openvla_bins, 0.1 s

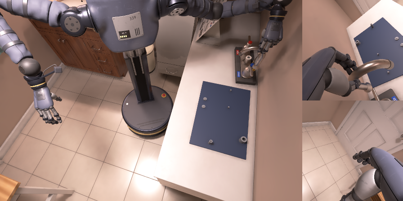R -435 45 806, 8 48 87, 21 85 -49, 96, tips 15 -12 123, 21 106 124, 4 106 125, -13 107 122, -28 104 102. L 560 -268 873, 10 49 87, 24 -86 46, 15, tips 15 -32 124, 24 -62 125, 6 -63 125, -10 -43 56, -22 -42 51. Base. Camera 1011, -8 -48 -87

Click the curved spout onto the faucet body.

128 128 128 128 128 128 255 128 128 128 128 128 128 128 128 128 128 128 128 128 128 128 134 111 133 128 126 126 1 128 128 128 128 128 128 128 128 128 128 128 128 128 128 128 128 128 128
